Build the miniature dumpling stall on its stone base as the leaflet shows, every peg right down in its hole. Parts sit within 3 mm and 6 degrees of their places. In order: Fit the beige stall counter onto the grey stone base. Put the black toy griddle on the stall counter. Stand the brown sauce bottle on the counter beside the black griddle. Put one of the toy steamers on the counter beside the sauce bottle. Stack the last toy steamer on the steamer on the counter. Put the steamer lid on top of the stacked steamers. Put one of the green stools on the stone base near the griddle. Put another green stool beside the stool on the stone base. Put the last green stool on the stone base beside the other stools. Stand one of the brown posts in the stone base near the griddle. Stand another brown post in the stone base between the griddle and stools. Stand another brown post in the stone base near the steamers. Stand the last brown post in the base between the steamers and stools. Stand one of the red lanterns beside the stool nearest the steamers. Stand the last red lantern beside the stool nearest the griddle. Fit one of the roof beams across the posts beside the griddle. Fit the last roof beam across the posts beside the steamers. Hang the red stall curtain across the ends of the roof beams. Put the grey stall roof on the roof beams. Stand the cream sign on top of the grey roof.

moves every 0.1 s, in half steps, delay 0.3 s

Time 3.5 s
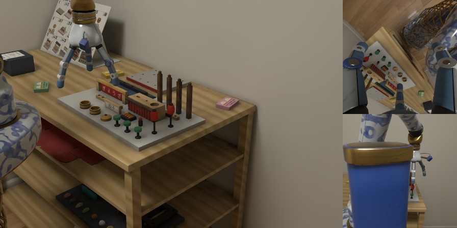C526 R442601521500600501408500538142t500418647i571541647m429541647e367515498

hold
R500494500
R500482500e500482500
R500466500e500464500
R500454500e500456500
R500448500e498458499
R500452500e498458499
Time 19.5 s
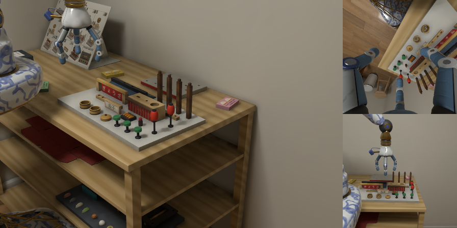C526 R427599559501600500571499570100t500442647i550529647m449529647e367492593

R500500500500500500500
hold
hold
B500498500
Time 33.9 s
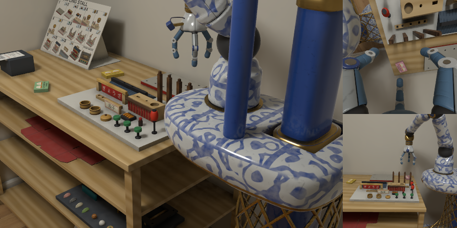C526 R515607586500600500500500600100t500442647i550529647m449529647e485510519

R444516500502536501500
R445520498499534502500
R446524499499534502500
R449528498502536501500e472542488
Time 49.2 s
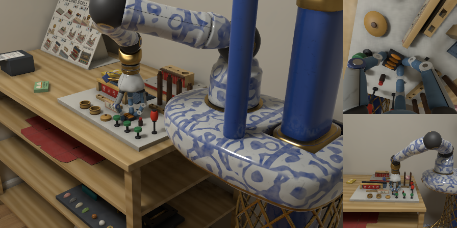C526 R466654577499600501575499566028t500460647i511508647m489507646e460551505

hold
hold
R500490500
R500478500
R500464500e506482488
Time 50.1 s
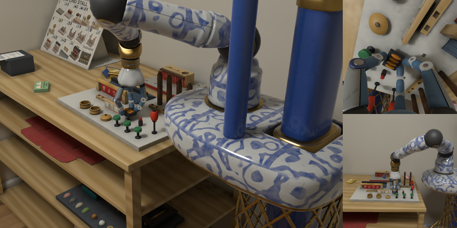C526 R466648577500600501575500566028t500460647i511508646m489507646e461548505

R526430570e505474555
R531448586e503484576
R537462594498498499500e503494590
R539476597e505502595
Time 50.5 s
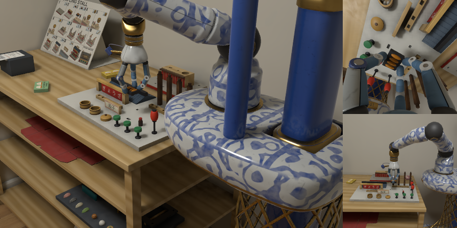C526 R469630585499600501575500566028t500460647i511508646m489507646e464540507

R538488599e508508597
R538496599e512518599
R538500599500498500500e519520598
R538504599e526522597
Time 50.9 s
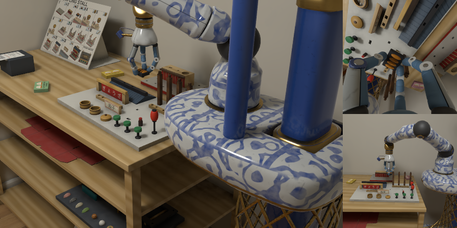C526 R478623609500600499574501567028t500460647i511508646m489507646e465538532

R538508599e531526595
R538512599e538530596
R538512599501500503500e546532594
R538514599e553538593
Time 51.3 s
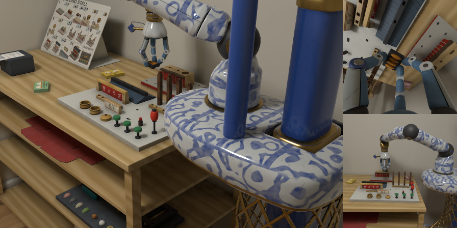C526 R485623628500600498574501568028t500460647i511508646m489507646e469542548

R538518599502498501500
R537522598502498501500
R534526595
R527532577
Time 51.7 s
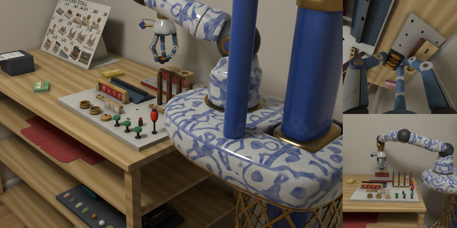C526 R494626650500600497573502568028t500460647i511508646m489507646e479550570

R520534556
R510532532
R502528514
hold
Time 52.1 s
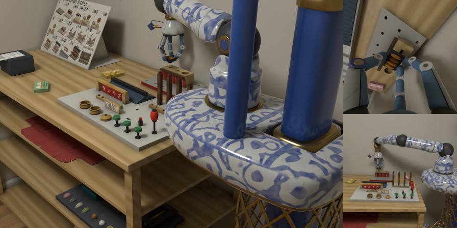C526 R501633669500600497573502568028t500460647i511508646m489507646e500562590

R497504501
hold
hold
hold
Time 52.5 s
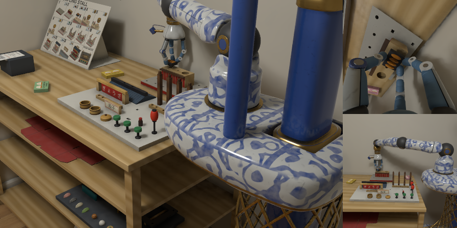C526 R502637671500600498573502568028t500460647i511508646m489507646e502565592

R500500500
R498502499498498499500
R498506499
R500510500
R500510500
R500510500
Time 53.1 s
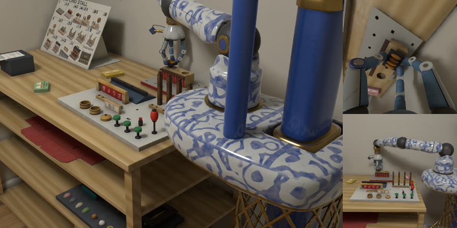C526 R501637671500600497572502569028t500460647i511508646m489507646e502565592

R500510500
R500510500
hold
R500500500
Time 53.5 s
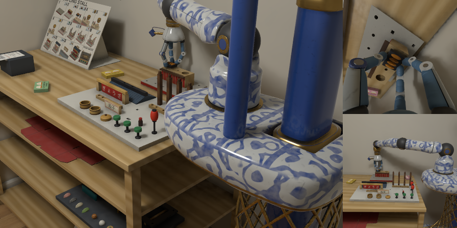C526 R501639671500600497572502569028t500460647i511508646m489507646e502567592

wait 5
Rt500494500i504502500m495503500
Rt500483499i507504499m493504499
Rt500478498i507504499m493504499
Rt500489499i508504499m492505499
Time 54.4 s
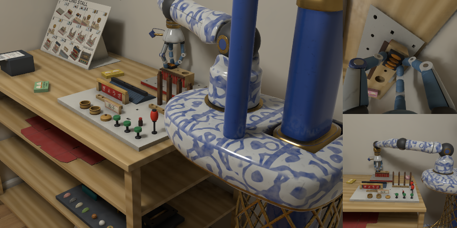C526 R501640671500600497572502569028t500460647i511508646m489508646e502567592

Rt500503500i506503501m494503501
Rt500509501i504501502m497501502
Rt500508500m499499501
Ri500499501
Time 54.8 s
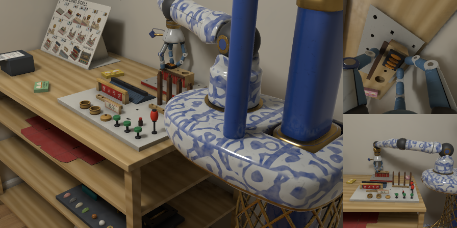C526 R501641671500600497572502569052t500441646i518512645m481512645e502567592

Rt500502500
Ri499498500
hold
Ri499498500
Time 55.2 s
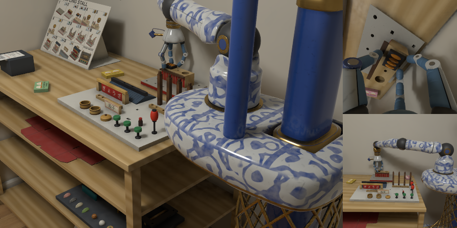C526 R501640671500600497572502569049t500451647i521512647m478512646e502567592

R500496500t500503500i498499500m502499500
R500484500t500509500i497499500m504498500
R498468495t500512500
R493448474500498500500t500512500
R487436451500494500500t500512500
R480440426500486500500t500512500
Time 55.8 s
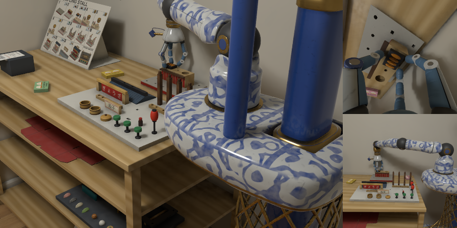C526 R501639671500600497572502569045t500454647i519511647m480511647e502566592

R476450408500480500500t500512500e421434418
R474462398498474499500t500503499i495497498m505497498
R474472394499470497500t500509496i486492493m514492493
R473480391499470497500t500504500i501500500m499500500
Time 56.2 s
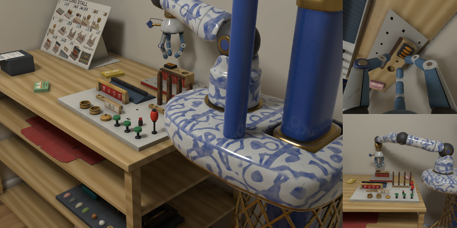C526 R499627662499600498568502573031t500470647i518510647m482510646e491553582

R472484390498470499500t500506499i496498499m504498499e458454404
R472488393498470499500t500497502i508504504m492505504
R472492393498470499500t500499501i505503502
R472492393498470499500m495503502e485460404
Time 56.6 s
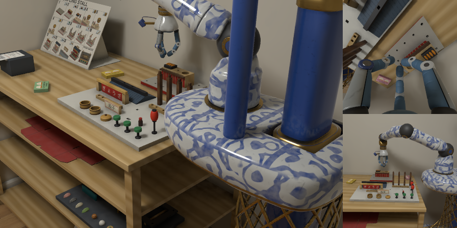C526 R492620636500600500550500587015t500480645i512507644m488507644e475537556

R472494393498470499500e490464402
R472496393499470497500e499464402
R472500393499470497500e508468403
R472506393498470499500e513472405
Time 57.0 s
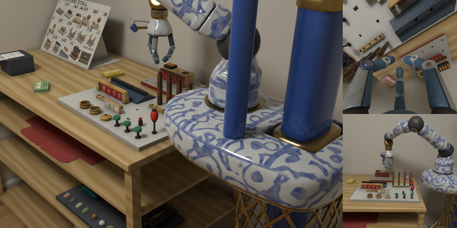C526 R487618615499600500532500595024t500479646i517509646m483510646e472530540

R472514393498470499500e518476410
R472524398500470500500e519482417
R475536401499470502500e518492426
R478554412497474501500
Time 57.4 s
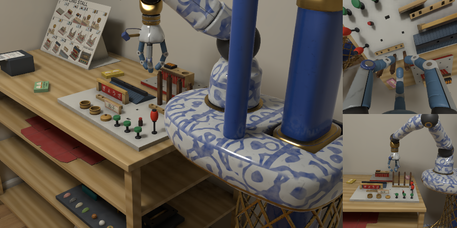C526 R481619589500600501507499600024t500479646i518510646m483510646e475521513

R480568426498478499500
R485580447500486500500
R491584466499492502500e470536502
R497566485
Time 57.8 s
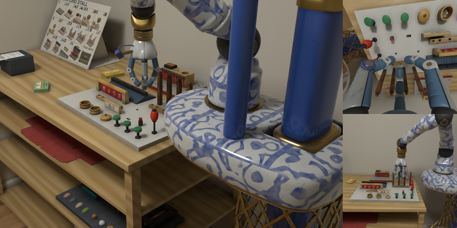C526 R476627570499600501488499599024t500479646i518510646m483510647e477520502

R500542496
R502520501
hold
R500500500
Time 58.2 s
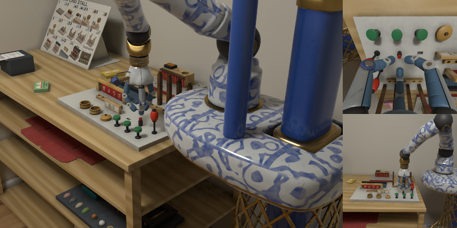C526 R474644562500600501480499598024t500480646i518510646m483510647e472527501

hold
hold
R498506499
R499514497501500498500
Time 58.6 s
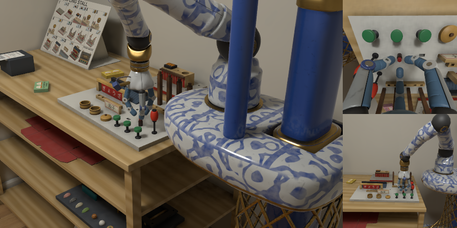C526 R474646562499600500480499598024t500480646i518510646m483510647e471528502

R500522500
R500528500
R500526500
R500518500
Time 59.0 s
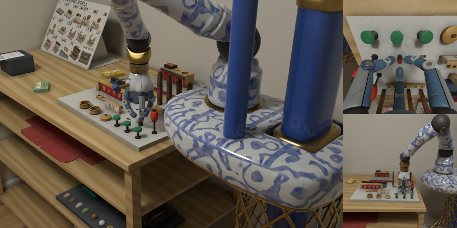C526 R474649562500600501480499598024t500480646i518510646m483510647e470530502

R500508500
hold
hold
Rt500502500i498499500m502499500
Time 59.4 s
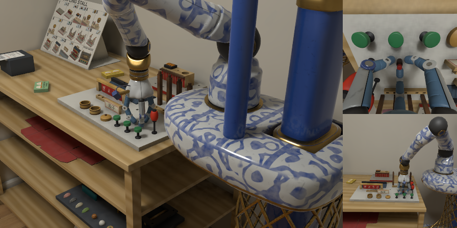C526 R474653562500600501480499598024t500480646i518510646m483510647e468533504

Rt500505500i496498500m504498500
hold
Rt500505500i496498500m504497500
Rt500505500i496498500m504497500
Rt500505500i496498500m504497500
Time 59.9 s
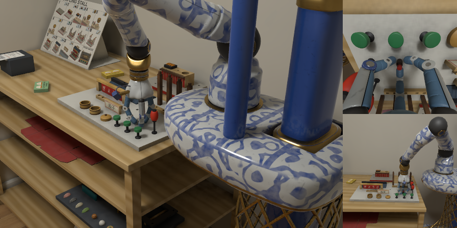C526 R474653562500600501481499598017t500484646i515509646m485509647e468533504

Rt500499500i498499500m501500500
Rt500503498i496498497m505498497
Rt500507496i492495495m509495495
Rm509495495
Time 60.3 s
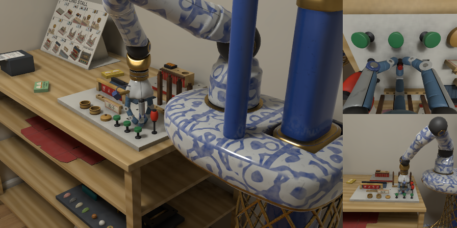C526 R474653562500600501481499598012t500487647i512507647m488507647e468533504

hold
hold
R500490500
R500478500e508488489
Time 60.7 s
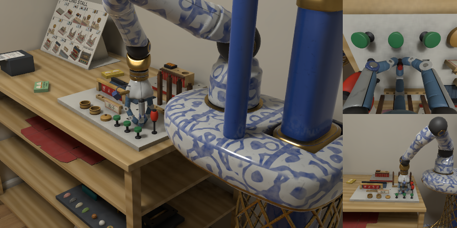C526 R474653562500600501481499598010t500487646i512507646m489506646e468533504

R502462501e516478486
R502448501e524466483
R504426509e535454485
R506408519500496500500e541448486
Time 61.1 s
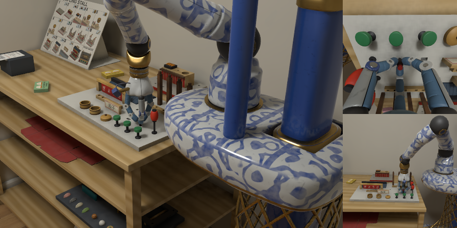C526 R474649562500600501480499598010t500487646i512507646m489506646e470530502

R513406536500492500500e537454499
R518410552500490500500e530462516
R523424568500488500500
R527438582501484498500
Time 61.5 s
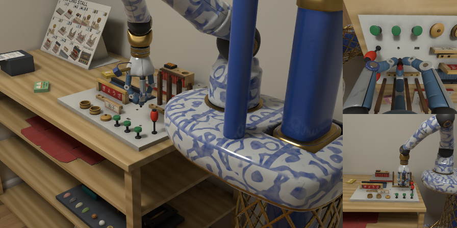C526 R475633565499600501478499598010t500487646i512507646m489506646e476522500

R531452591501484498500
R535466597501484498500e495496579
R535478602502484501500e492506584
R535486602502484501500
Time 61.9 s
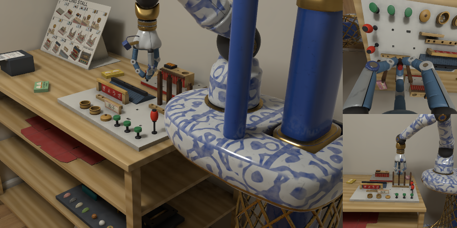C526 R481616583499600501467499594010t500487646i512507646m489506646e482514511

R536494600502484501500
R537500601502484501500m507495496
R535504602502486501500e505528590
R535506602504486502500e506534587
